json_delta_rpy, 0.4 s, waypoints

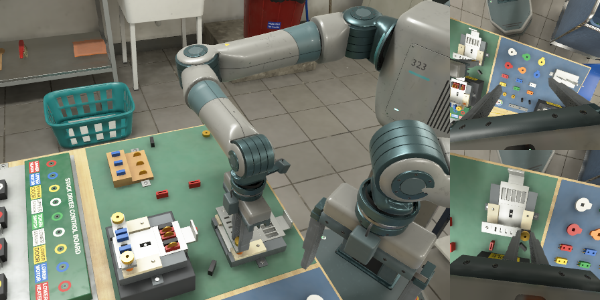R 597 -168 77, 0 0 -100, 41 91 0, 23. L 683 93 294, 0 0 -100, 0 100 0, 128. Base. Camera 1069 154 845, -58 -48 -66, -67 74 5

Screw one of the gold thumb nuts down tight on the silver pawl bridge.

{"right": {"position": {"x": -0.7, "y": 0.3, "z": -0.1}, "rotation": {"roll": 0.0, "pitch": 0.0, "yaw": -57.6}, "grip": 0.00}, "left": {"position": {"x": -0.1, "y": 0.3, "z": 0.0}, "rotation": {"roll": 0.0, "pitch": -0.1, "yaw": 0.0}}, "base": {"forward": 0.1, "left": 0.0, "turn_left": 0.0}}
